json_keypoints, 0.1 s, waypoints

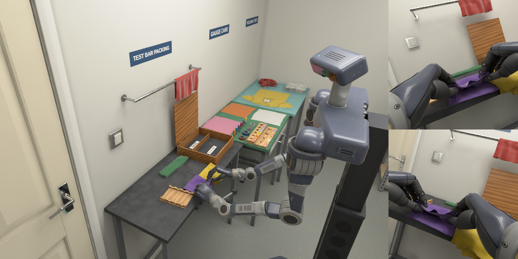R 559 -48 832, 62 46 -64, 72 -1 69, 0, tips 14 42 125, 20 54 126, 2 49 127, -12 47 122, -28 49 109. L 560 49 832, 61 -48 -63, -72 1 -70, 0, tips 15 -41 125, 20 -54 126, 4 -51 127, -13 -47 122, -28 -49 109. Base. Camera 42 1067 1831, 43 -77 -48, -87 -49 1
{"right": {"points": [484.9, -103.0, 909.0, 551.7, -47.9, 825.4, 566.1, -48.0, 839.2], "thumb": [13.9, 41.9, 124.8], "index": [20.2, 54.1, 126.4], "middle": [2.3, 49.1, 126.9], "ring": [-12.4, 46.9, 121.9], "little": [-27.7, 48.7, 109.4]}, "left": {"points": [487.1, 106.6, 908.3, 553.0, 49.2, 825.5, 567.3, 49.1, 839.4], "thumb": [15.1, -40.9, 125.4], "index": [19.7, -53.5, 126.3], "middle": [4.3, -51.2, 127.3], "ring": [-12.8, -47.0, 121.9], "little": [-27.7, -48.7, 109.4]}, "base": [0.0, 0.0, 0.000]}

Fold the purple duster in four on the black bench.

{"right": {"points": [481.6, -102.4, 905.5, 549.3, -47.4, 822.6, 563.8, -47.5, 836.8], "thumb": [17.1, 64.2, 115.8], "index": [20.4, 39.1, 121.0], "middle": [4.4, 40.9, 122.8], "ring": [-12.4, 47.6, 121.1], "little": [-27.5, 49.6, 109.4]}, "left": {"points": [484.0, 106.2, 905.0, 551.0, 48.9, 823.0, 565.2, 48.7, 837.1], "thumb": [16.9, -64.7, 116.0], "index": [19.4, -39.1, 121.1], "middle": [4.8, -41.9, 122.5], "ring": [-12.8, -47.7, 121.1], "little": [-27.8, -48.7, 109.4]}}
